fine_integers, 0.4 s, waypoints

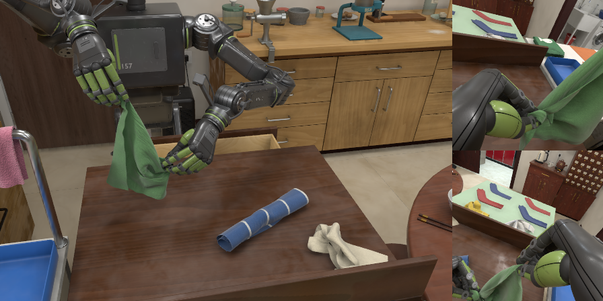R 589 -44 1130, 20 36 -91, 98 0 21, 0, tips 14 40 125, 22 51 126, 3 48 125, -13 47 121, -27 49 109. L 590 41 953, 1 -82 -57, -100 0 -2, 0, tips 14 -36 126, 21 -51 126, 3 -51 128, -13 -47 122, -27 -49 109. Base. Camera 1383 11 1496, -82 17 -54, 20 98 1
58884,-4407,112973,-20506,-21424,-6178,0,1398,4020,12504,2236,5083,12574,346,4848,12505,-1270,4693,12146,-2734,4882,10926,59034,4059,95318,16356,-16527,8721,0,1420,-3598,12585,2076,-5109,12586,323,-5050,12753,-1293,-4670,12178,-2728,-4935,10941,0,0,0

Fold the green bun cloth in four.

58862,-4447,113129,-20458,-21340,-6214,44,1558,5442,12080,2061,4169,12209,387,4578,12387,-1269,4775,12144,-2756,4960,10919,59034,4158,95015,16497,-16598,8567,0,1605,-5307,12086,2015,-4415,12346,415,-4339,12407,-1290,-4655,12172,-2719,-4932,10941,-62,-6,0
